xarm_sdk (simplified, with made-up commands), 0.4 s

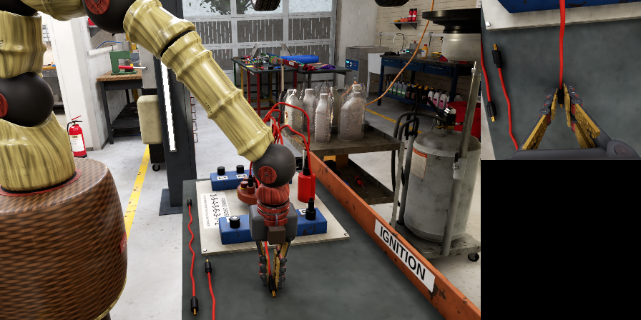R 561 -149 30, -1 12 -99, 100 6 0, 14. Base. Camera 479 -814 548, 3 94 -34, 100 -5 -4
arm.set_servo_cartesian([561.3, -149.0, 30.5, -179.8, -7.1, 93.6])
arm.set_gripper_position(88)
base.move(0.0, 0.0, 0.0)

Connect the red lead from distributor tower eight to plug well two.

arm.set_servo_cartesian([562.1, -133.7, 105.4, -179.9, -7.1, 114.5])
arm.set_gripper_position(0)
base.move(-0.1, 0.1, 0.0)
